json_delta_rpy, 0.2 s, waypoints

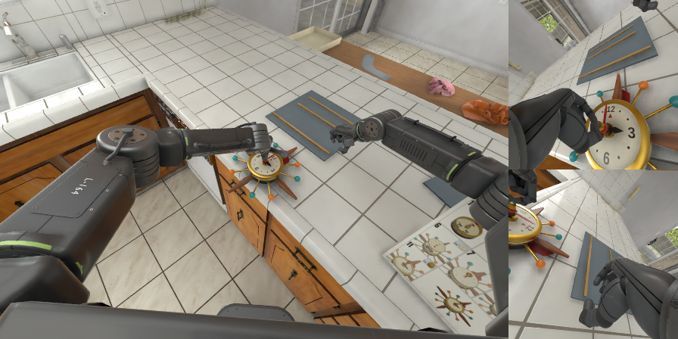R 650 -251 125, 0 0 -100, 92 39 0, 15, tips 14 20 91, 14 58 92, 5 36 62, -9 34 55, -18 32 50. L 620 -6 95, 0 0 -100, -98 17 0, 0, tips 15 -33 91, 17 -42 92, 6 -37 58, -9 -34 52, -18 -33 47. Base. Head 4 53. Camera 129 3 673, 59 4 -80, 6 -100 0

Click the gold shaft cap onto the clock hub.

{"right": {"rotation": {"roll": -0.1, "pitch": 0.0, "yaw": 0.0}, "thumb": {"thumb_x": 0.1, "thumb_y": 0.1, "thumb_z": 0.0}, "index": {"index_x": -0.8, "index_y": 0.4, "index_z": -0.8}, "middle": {"middle_x": 0.0, "middle_y": 0.0, "middle_z": 0.1}, "ring": {"ring_x": -0.1, "ring_y": 0.0, "ring_z": 0.0}, "little": {"little_x": 0.3, "little_y": 0.0, "little_z": 0.1}}, "left": {"position": {"x": 0.4, "y": -0.1, "z": -1.4}, "thumb": {"thumb_x": 0.6, "thumb_y": -2.4, "thumb_z": -0.8}, "index": {"index_x": 0.6, "index_y": 2.7, "index_z": -1.4}, "middle": {"middle_x": 0.0, "middle_y": 0.0, "middle_z": -0.2}, "ring": {"ring_x": 0.0, "ring_y": -0.6, "ring_z": -0.5}, "little": {"little_x": 0.0, "little_y": -0.9, "little_z": -0.9}}}
